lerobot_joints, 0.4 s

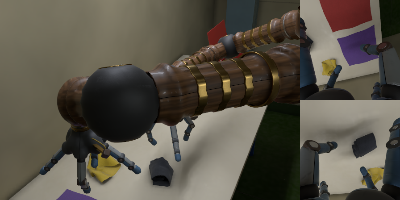R joints 32 63 -97 110 62 -93 42, 559 -17 138, -1 0 -100, 81 59 -1, 109, tips 0 -64 179, 143 0 160, 0 65 179, -143 0 161. L joints 59 97 -112 104 92 -67 -21, 655 368 227, 0 -1 -100, -43 90 -1, 89, tips 0 54 179, 146 0 157, 0 -54 179, -146 0 158. Torso joints 452. Base. Camera 136 910 870, 42 -77 -47, -89 -46 -4
{"right_j1.pos": 31.9, "right_j2.pos": 63.0, "right_j3.pos": -97.0, "right_j4.pos": 109.5, "right_j5.pos": 62.4, "right_j6.pos": -93.1, "right_j7.pos": 42.5, "right_grip.pos": 56, "right_thumb_x.pos": 0.0, "right_thumb_y.pos": -64.5, "right_thumb_z.pos": 179.0, "right_index_x.pos": 143.4, "right_index_y.pos": 0.1, "right_index_z.pos": 159.9, "right_middle_x.pos": 0.0, "right_middle_y.pos": 64.6, "right_middle_z.pos": 178.7, "right_ring_x.pos": -142.7, "right_ring_y.pos": 0.1, "right_ring_z.pos": 160.5, "left_j1.pos": 58.7, "left_j2.pos": 97.3, "left_j3.pos": -111.7, "left_j4.pos": 104.3, "left_j5.pos": 91.9, "left_j6.pos": -66.8, "left_j7.pos": -20.6, "left_grip.pos": 46, "left_thumb_x.pos": 0.0, "left_thumb_y.pos": 54.4, "left_thumb_z.pos": 179.0, "left_index_x.pos": 146.1, "left_index_y.pos": 0.0, "left_index_z.pos": 157.3, "left_middle_x.pos": 0.2, "left_middle_y.pos": -54.5, "left_middle_z.pos": 179.0, "left_ring_x.pos": -146.0, "left_ring_y.pos": 0.0, "left_ring_z.pos": 157.7, "t1.pos": 451.9, "forward.pos": 0.0, "left.pos": 0.0, "turn_left.pos": 0.0}

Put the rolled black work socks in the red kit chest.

{"right_j1.pos": 24.2, "right_j2.pos": 59.9, "right_j3.pos": -94.7, "right_j4.pos": 102.4, "right_j5.pos": 59.4, "right_j6.pos": -92.2, "right_j7.pos": 54.5, "right_grip.pos": 56, "right_thumb_x.pos": 0.0, "right_thumb_y.pos": -64.7, "right_thumb_z.pos": 179.0, "right_index_x.pos": 147.3, "right_index_y.pos": 0.2, "right_index_z.pos": 156.0, "right_middle_x.pos": 0.0, "right_middle_y.pos": 64.6, "right_middle_z.pos": 178.7, "right_ring_x.pos": -147.1, "right_ring_y.pos": 0.1, "right_ring_z.pos": 156.2, "left_j1.pos": 59.6, "left_j2.pos": 97.0, "left_j3.pos": -111.5, "left_j4.pos": 101.4, "left_j5.pos": 92.5, "left_j6.pos": -67.5, "left_j7.pos": -33.7, "left_grip.pos": 46, "left_thumb_x.pos": 0.0, "left_thumb_y.pos": 54.5, "left_thumb_z.pos": 179.0, "left_index_x.pos": 146.2, "left_index_y.pos": 0.0, "left_index_z.pos": 157.2, "left_middle_x.pos": 0.2, "left_middle_y.pos": -54.6, "left_middle_z.pos": 179.0, "left_ring_x.pos": -146.0, "left_ring_y.pos": 0.0, "left_ring_z.pos": 157.7, "t1.pos": 452.9, "forward.pos": 0.0, "left.pos": 0.0, "turn_left.pos": 0.0}
